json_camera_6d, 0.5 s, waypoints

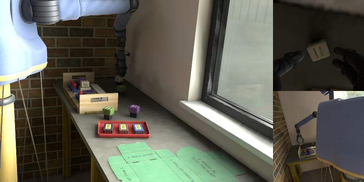R -133 -145 2432, -7 96 28, 47 28 -84, 66, tips 0 -45 176, 15 43 178, -15 44 178. Base. Camera 1518, 6 -96 -28
{"arm": {"position": [-0.133, -0.145, 2.432], "rotation": [0.882, -0.074, 0.464, 0.465, 0.280, -0.840], "gripper": 0.066, "thumb": [0.000, -0.045, 0.176], "index": [0.015, 0.043, 0.178], "middle": [-0.015, 0.044, 0.178]}, "base": [0.000, 0.000, 0.000]}

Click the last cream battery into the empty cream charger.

{"arm": {"position": [-0.133, -0.134, 2.435], "rotation": [0.672, -0.160, 0.723, 0.737, 0.238, -0.633], "gripper": 0.066, "thumb": [0.000, -0.044, 0.176], "index": [0.015, 0.043, 0.178], "middle": [-0.015, 0.044, 0.178]}, "base": [0.000, 0.000, 0.000]}
